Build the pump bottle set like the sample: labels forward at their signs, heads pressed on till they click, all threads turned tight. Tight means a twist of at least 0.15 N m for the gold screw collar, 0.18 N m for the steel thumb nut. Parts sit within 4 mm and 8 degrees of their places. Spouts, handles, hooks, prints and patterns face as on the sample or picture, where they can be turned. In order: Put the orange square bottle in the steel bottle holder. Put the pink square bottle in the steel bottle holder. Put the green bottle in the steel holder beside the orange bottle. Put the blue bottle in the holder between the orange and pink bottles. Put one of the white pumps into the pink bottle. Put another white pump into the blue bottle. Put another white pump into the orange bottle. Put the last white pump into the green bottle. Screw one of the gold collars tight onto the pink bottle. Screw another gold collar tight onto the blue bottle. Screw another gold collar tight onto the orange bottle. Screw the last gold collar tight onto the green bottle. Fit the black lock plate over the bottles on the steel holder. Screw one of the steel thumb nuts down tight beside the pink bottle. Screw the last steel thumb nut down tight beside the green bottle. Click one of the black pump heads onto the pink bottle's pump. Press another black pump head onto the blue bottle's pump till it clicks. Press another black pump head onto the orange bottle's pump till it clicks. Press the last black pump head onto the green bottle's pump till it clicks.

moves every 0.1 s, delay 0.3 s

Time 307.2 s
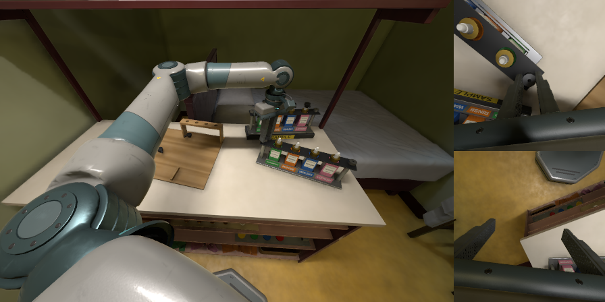C543 R612575270500600500418500557128e654523197 L542606379500600500406500465023e457543374 E534544

L499500499500572500500
L499500499500572500500
L499500499500569500500
L499500499500550500500
L499500499500529500500
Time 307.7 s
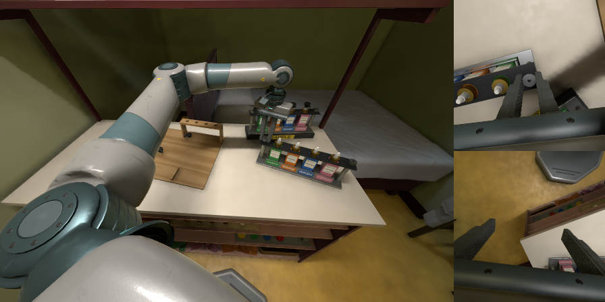C543 R612575270500600500418500557128e654523197 L542606379500600500420500559023e457543374 E534544

hold
hold
hold
hold
hold
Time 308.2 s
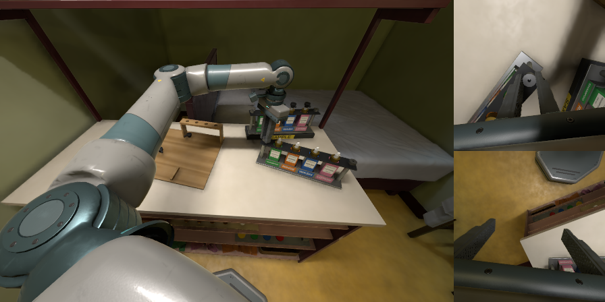C543 R612575270500600500418500557128e654523197 L542606379500600500462500592023e457545374 E534544

L499500499500477500510e502497500
L499500499500453500500
L499500499500435500500
L499499499500428500500
L499498499500426500500
L499498500500425500500e502497500
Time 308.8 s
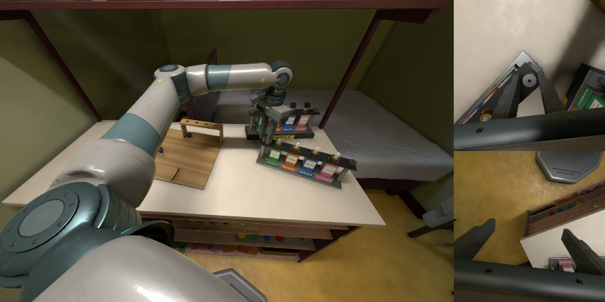C543 R612576270500600500417500557128e654523197 L542607379500600500445500584033e457545374 E534544

L499499500501425500500
L499499500501425500500
L499499499501425499500
L499499499500424499500e500495499
L499499499500424499500
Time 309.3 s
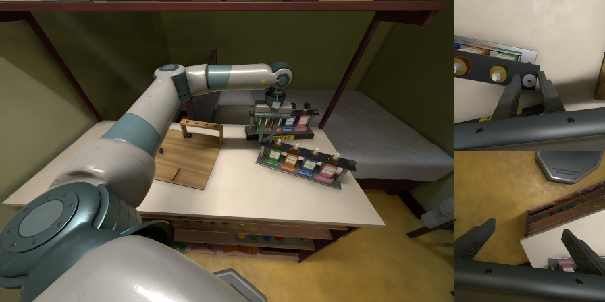C543 R612577270500600500418500557128e654524197 L542608379499600500400499498033e457544374 E534544

L499499500500425500500
L499498500500425500500
L499499499500425500500
L499499499500425499500
L499499499500425500500
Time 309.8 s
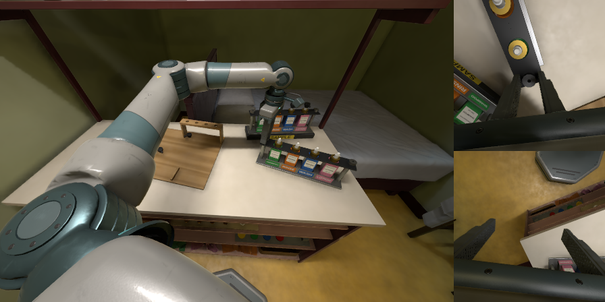C543 R612575270500600500418500557128e654523197 L542607379500600500452500412033e457541374 E534544

L499499499500425500500e503496500
L499499499500424500500
L499499500501424500500
L499500500501425500500
L499499500501425500500e502495499
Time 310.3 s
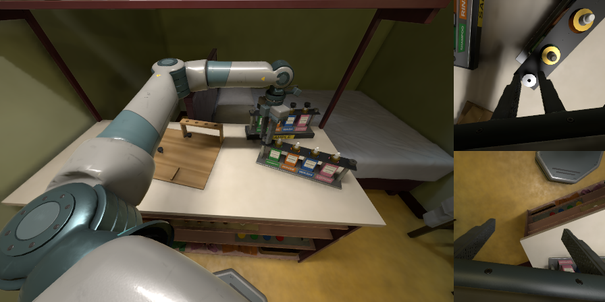C543 R612575270500600500418500557128e654523197 L542607378500600500551500414033e457541374 E534544

L499499499500425500500
L499499499500425500500
L499499499500432500500
L499499499500471500500e501496499
L499499499500515500481
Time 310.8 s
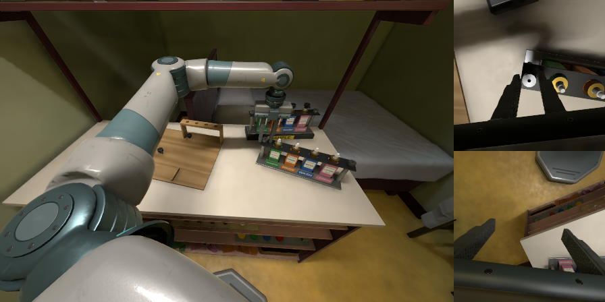C543 R612576270500600500418500557128e654523197 L542607379500600500600500500033e457539374 E534544

L499499499500551500500
L499499500500567500500
L499499500500573500500
L499499500500575500500
L499499500500575500500e503506501
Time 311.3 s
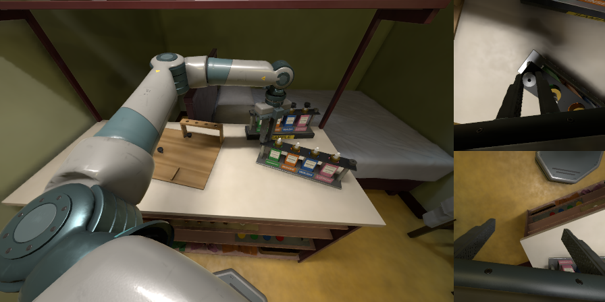C543 R612575270500600500418500557128e654523197 L542607378500600500596500528023e457537374 E534544

L499499500500576500500
L499499500500575500500
L500499500500576500500
L500499499500575500500e503503500
L500499499500576500500
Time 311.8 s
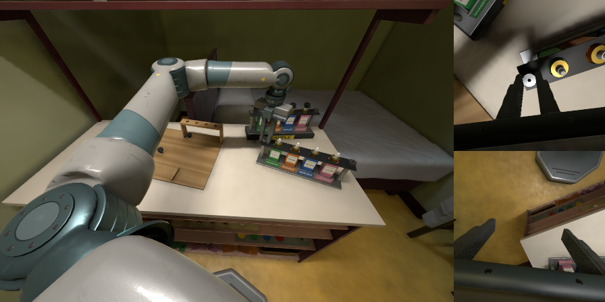C543 R612576270500600500417500557128e654523197 L542607379500600500574500433023e457540374 E534544

L500499499500575500500
L500499499500576500500
L500499499500576500500
L500499499500576500500e502502500
L500499499500575500500
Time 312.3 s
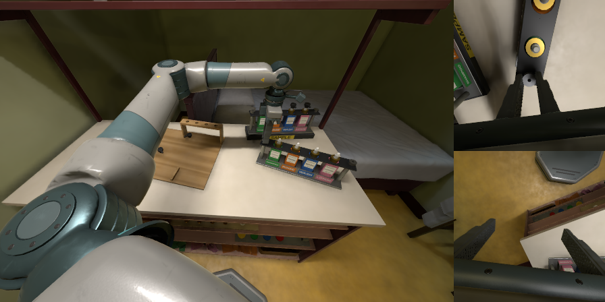C543 R612576270500600500418500557128e654523197 L542607379500600500479500402023e457542374 E534544

L499499499500575500500
L499499499500575500500
L499499498500576500500
L499499498500576500500
L499499498500576500500e502502500
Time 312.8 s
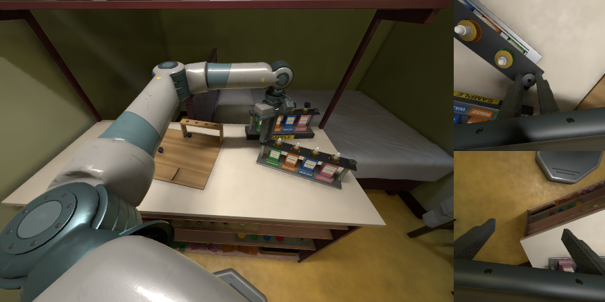C543 R612575270500600500418500557128e654523197 L542607379500600500405500469023e457543374 E534544

L499499498500575500500
L499500498500572500500
L499499499500552500500
L499499499500530500500
hold
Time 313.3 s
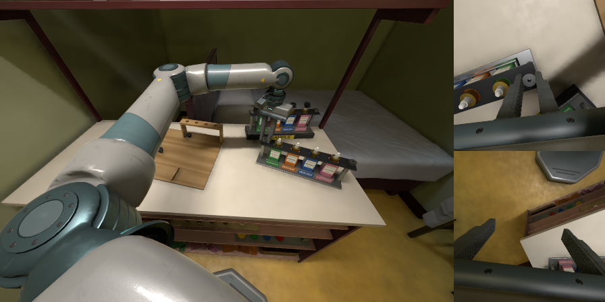C543 R612575270500600500418500557128e654523197 L542607379500600500425500566023e457544374 E534544

hold
hold
hold
hold
L499499499500477500510
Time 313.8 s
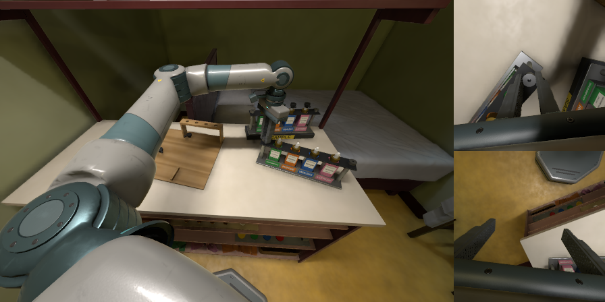C543 R612575270500600500418500557128e654523197 L542607379500600500462500593023e457545374 E534544

L499499499500454500500
L499499499500435500500
L499499499500428500500e503497500
L499499499500426500500
L499499499500425500500
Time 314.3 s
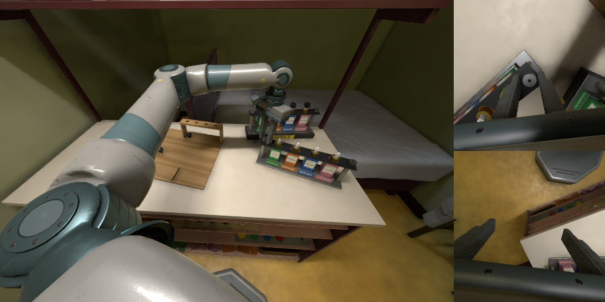C543 R612575270500600500418500557128e654523197 L542607379500600500438500579033e457545374 E534544

L499500499500425500500
L499500500500425499500e500495499
L499499500500425499500
L499498500501425500500
L499498499500425500500
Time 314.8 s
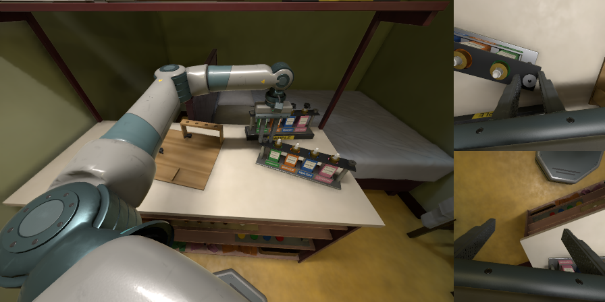C543 R612576270500600500418500557128e654523197 L542608378499600500401499488033e458545374 E534544

L499499499500424500500
L498499499500424500500
L498499500500424500500
L499499499500425500500
L499499499501425500500
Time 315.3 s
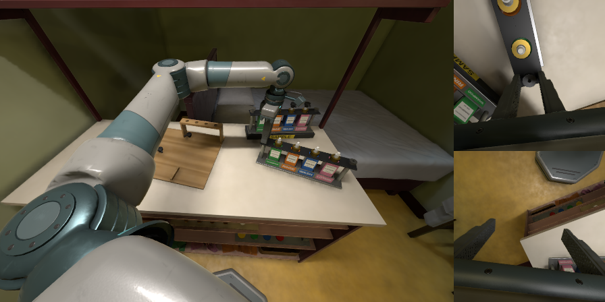C543 R612575270500600500418500557128e654523197 L542606379500600500460500408033e457541374 E534544

L499499499501425500500e502496500
L499499499501425500500
L499499500500425499500
L499500500500425499500e500494499
L499500500500424500500
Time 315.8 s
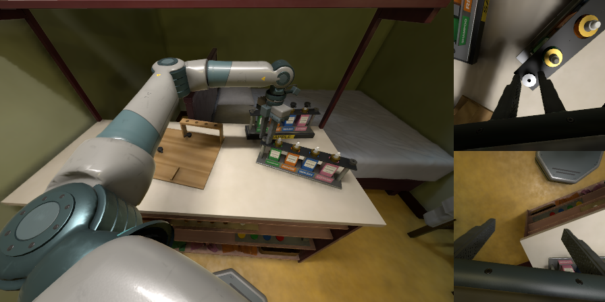C543 R612575270500600500417500557128e654523197 L542607378499600500559500419033e457541374 E534544

L499499499500432500500
L500498499500471500500
L499499499500516500480
L499499499500551500500
L499500499500567500500
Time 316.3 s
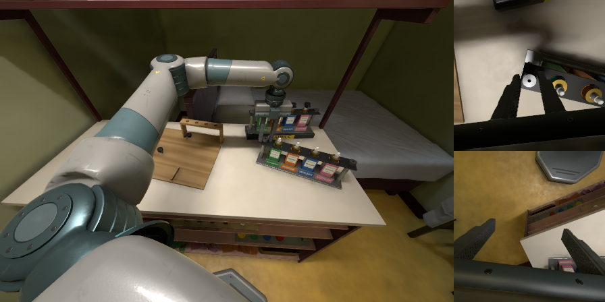C543 R612575270500600500418500557128e654523197 L542607379500600500600500506033e457538374 E534544

L499500499500573500500
L499500499500575500500e502505501
L499500499500575500500
L499500499500575500500
L499500499500575500500
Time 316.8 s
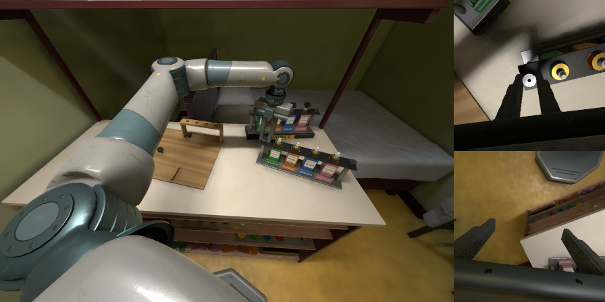C543 R612575270500600500418500557128e654523197 L542607379500600500580500440025e457540374 E534544

L499500499500576500500
L499500499500576500500e503503500
L499500499500576500500
L499500499500575500500
L499500499500575500500
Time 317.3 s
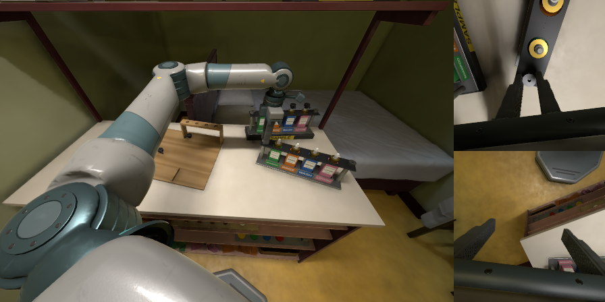C543 R612576270500600500418500557128e654523197 L542608379500600500489500401025e457543374 E534544

L499500499500575500500
L499500499500576500500
L499500499500576500500e502502500
L499500499500576500500
L499500499500575500500
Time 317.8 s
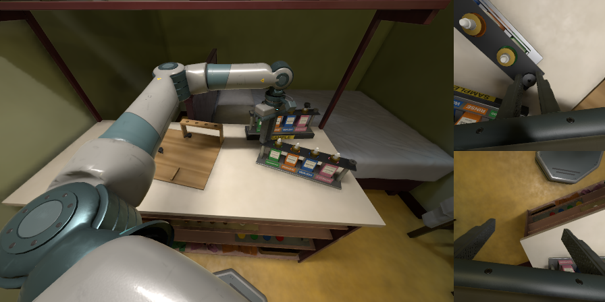C543 R612576270500600500418500557128e654523197 L542607379500600500409500459025e457543374 E534544

L499500499500575500500
L499500499500575500500
L499500499500572500500
L499500499500553500500
hold
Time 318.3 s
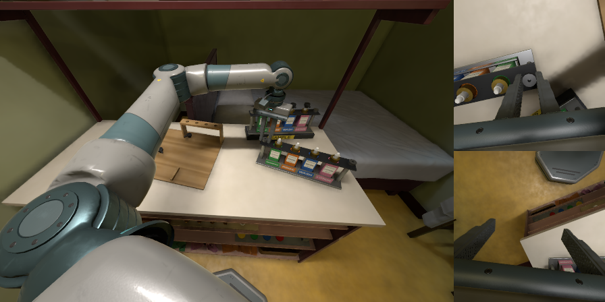C543 R612576270500600500418500557128e654523197 L542607379500600500419500558025e457544374 E534544

hold
hold
hold
hold
L499500499500477500510
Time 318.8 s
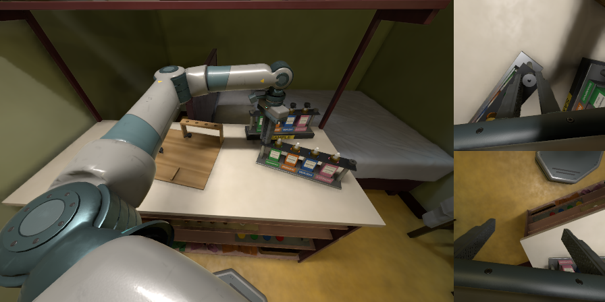C543 R612576270500600500418500557128e654523197 L542607379500600500463500593025e457546375 E534544

L499500499500454500508e504497500
L499499499500436500500
L499498499500428500500
L499499499500426500500
L499499500500425500500e502495499
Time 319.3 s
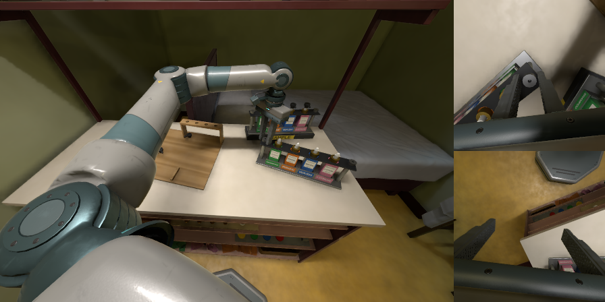C543 R612576270500600500417500557128e654523197 L542608378500600500439500579033e457546374 E534544

L499499500500425500500
L499499500500425500500
L499498500500424500500
L499499499500424500500
L499499499501425500500
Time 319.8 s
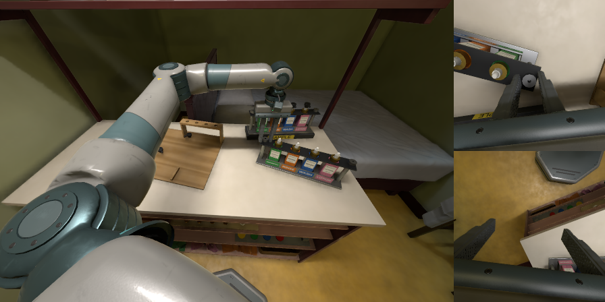C543 R612575270500600500418500557128e654523197 L542607379500600500401500489033e457543374 E534544

L499499499501425500500
L499499499501425500500
L499499499500424499500e502496500
L499499499500425499500
L499499500500425499500
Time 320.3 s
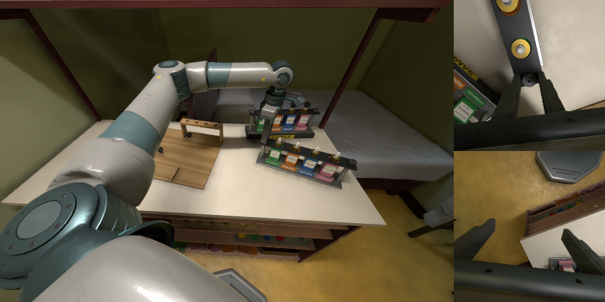C543 R612575270500600500418500557128e654523197 L542607379499600500460500409033e457542374 E534544

L499499500500425500500
L499499500500424500500e502494499
L499499499500424500500
L499499499500425500500
L499499499501425500500
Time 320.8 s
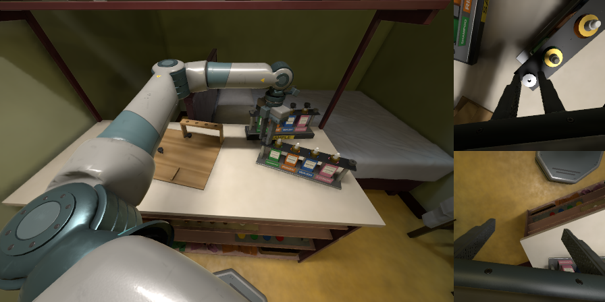C543 R612576270500600500418500557128e654523197 L542608379500600500559500419033e457541374 E534544

L499499499501432500500
L499499499500471500500
L499499499500515500481
L499499500500551500500
L499500500500567500500e502505501
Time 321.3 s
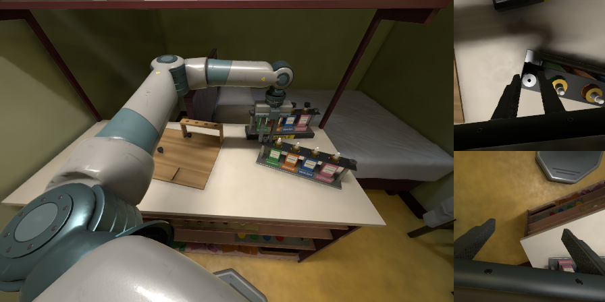C543 R612575270500600500418500557128e654523197 L542607379500600500600500505033e457538374 E534544

L499500500500573500500
L499500500500574500500
L500500500500575500500
L500500500500575500500
L500500500500575500500e503503500
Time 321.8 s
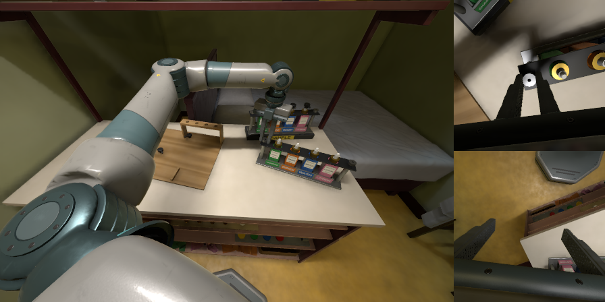C543 R612576270500600500417500556128e654523198 L542608379500600500580500440023e457541374 E534544

L500500499500576500500
L500500499500576500500
L500500499500576500500
L500500499500575500500
L500500499500575500500
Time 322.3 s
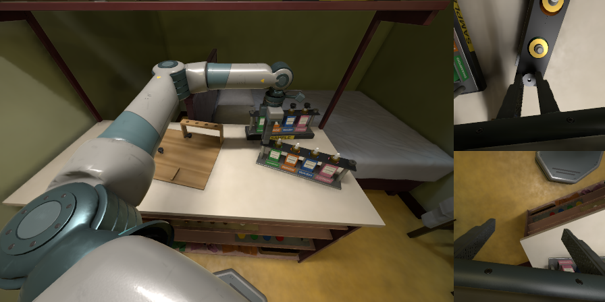C543 R612576270500600500418500557128e654523198 L542608379500600500489500401023e457542374 E534544

L500500499500575500500e503503500
L500500499500575500500
L500500498500576500500
L499500498500576500500
L499500498500576500500
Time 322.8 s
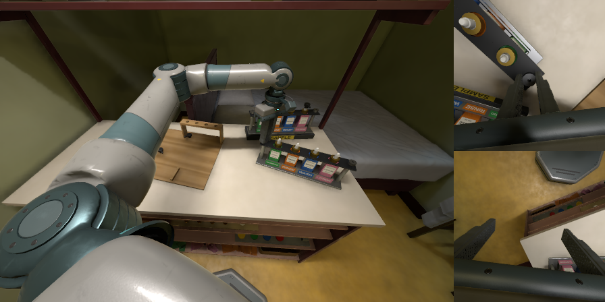C543 R612576270500600500418500557128e654523197 L542608379500600500409500459023e457544374 E534544

L499500498500575500500
L499500498500575500500e502502500
L499500498500571500500
L499500498500552500500
L499500499500530500500
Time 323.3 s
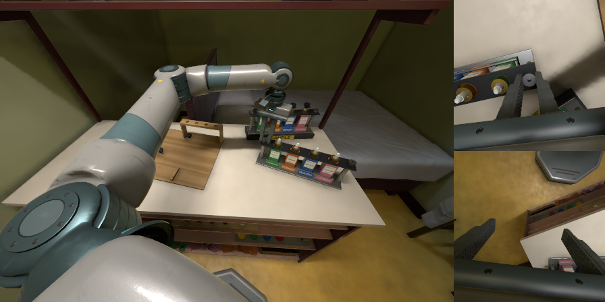C543 R612576270500600500418500557128e654523197 L542608379500600500419500558023e457545374 E534544

hold
hold
hold
hold
hold
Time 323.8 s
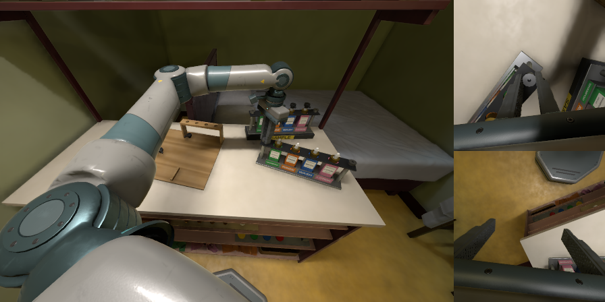C543 R612576270500600500418500557128e654523197 L542608379500600500462500592023e457545374 E534544

L499500499500477500510
L499500499500454500500
L499500499500435500500
L499499499500428500500e502498500
L499499499500426500500
L499498499500425499500
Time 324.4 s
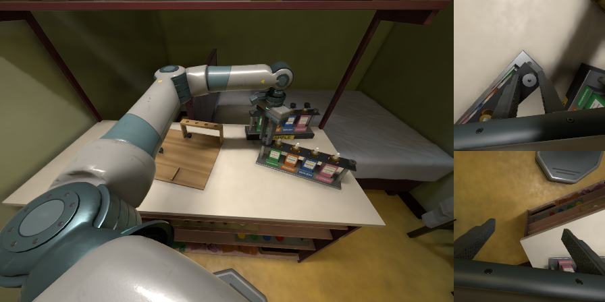C543 R612576270500600500418500557128e654523197 L542608379500600500446500584033e457545374 E534544

L499499499500425499500e500496499
L499499500500425499500
L499499500500425500500
L499498500500425500500
L499498499500425500500
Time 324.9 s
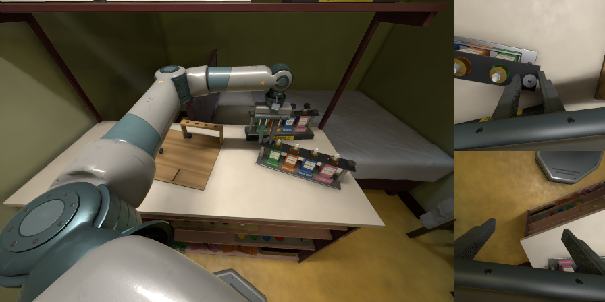C543 R612577270500600500418500557128e654524197 L542609378500600500400500498033e457545374 E534544

L499499499500425500500
L499499499500424500500
L499499499500424500500e502496500
L499499499501425500500
L499499499501425500500
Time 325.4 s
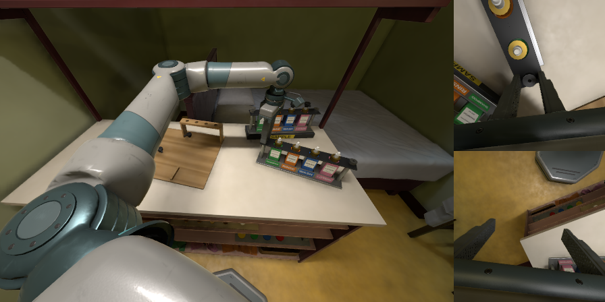C543 R612575270500600500418500557128e654523197 L542607379500600500450500413033e457542374 E534544

L499499499501425500500
L499499500500425499500e502496500
L499499500500425499500
L499499500500425499500
L498500499500424500500
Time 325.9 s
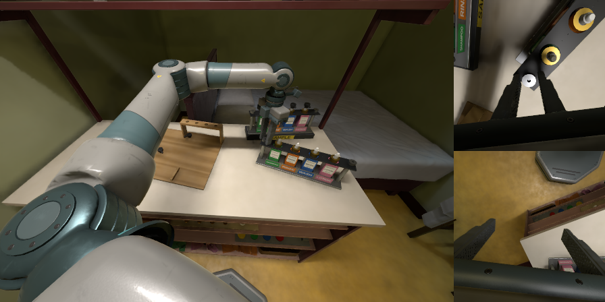C543 R612576270500600500417500557128e654523197 L542608378499600500550501413033e458541374 E534544

L499499499500432500500
L499499499500471500500e502496499
L499499499500516500480
L499499500500551500500
L499499500500567500500
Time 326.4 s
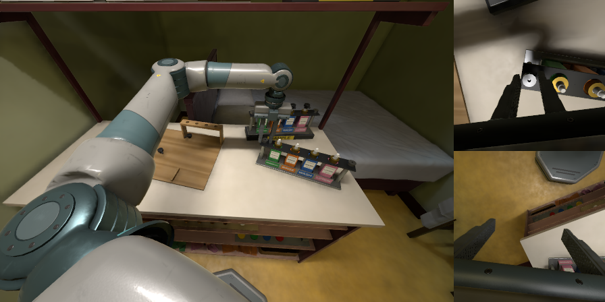C543 R612577270500600500418500557128e654524197 L542609379500600500600500498033e457541374 E534544

L499499500500573500500
L499499500500574500500
L499499500500575500500
L500499500500575500500e501502500
L500499499500576500500
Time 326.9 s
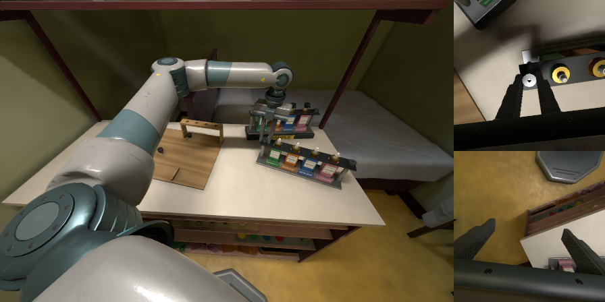C543 R612576270500600500418500557128e654523197 L542608379500600500586500449025e457540374 E534544

L500499499500576500500
L500499499500576500500
L500499499500575500500
L500499499500575500500
L500499499500575500500
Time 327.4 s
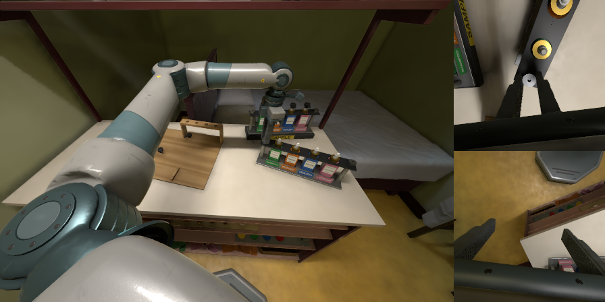C543 R612576270500600500418500557128e654523197 L542608379500600500499500400025e457542374 E534544

L499499499500576500500e502502500
L499499499500576500500
L499499499500576500500
L499499499500576500500
L499499499500575500500
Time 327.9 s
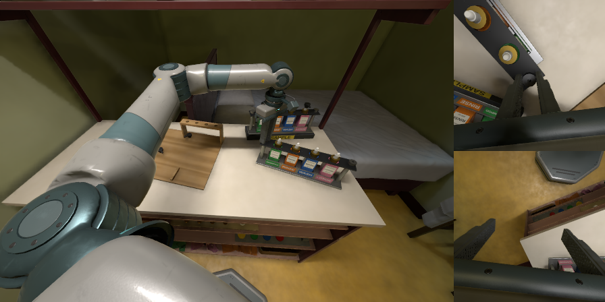C543 R612576270500600500418500557128e654523197 L542608379500600500413500450025e457544374 E534544

L499499498500575500500
L499499499500575500500e502501500
L499499499500572500500
L499499499500553500500
hold
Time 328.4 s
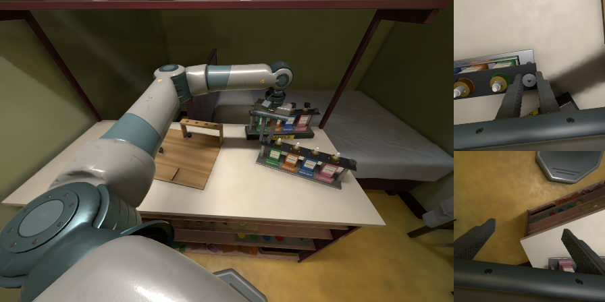C543 R612576270500600500418500557128e654523197 L542608379500600500413500550025e457545374 E534544

hold
L499499499500504500500
hold
hold
hold
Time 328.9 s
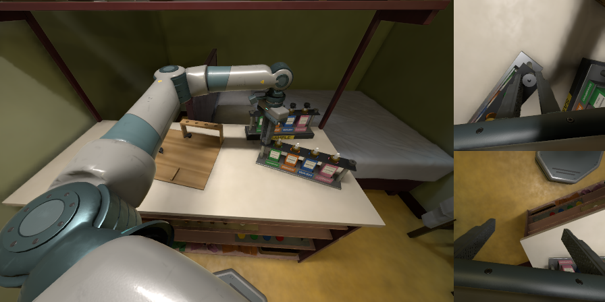C543 R612576270500600500418500557128e654523197 L542608379500600500462500593025e457545374 E534544

L499499499500477500510
L499499499500454500508
L499499499500435500500
L499499499500428500500
L499499499500426500500e503498500
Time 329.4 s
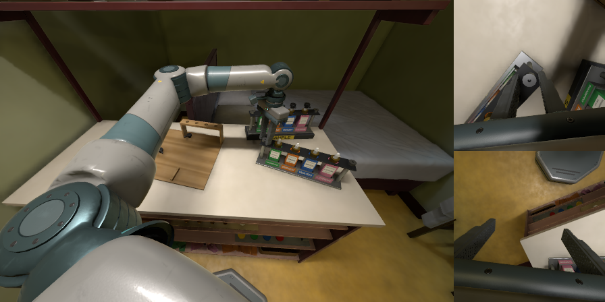C543 R612576270500600500418500557128e654523197 L542608379500600500453500588033e457545374 E534544

L499499500500425500500
L499499500500425500500
L499500499500424499500e500496499
L499499499500424499500
L499499499500424500500
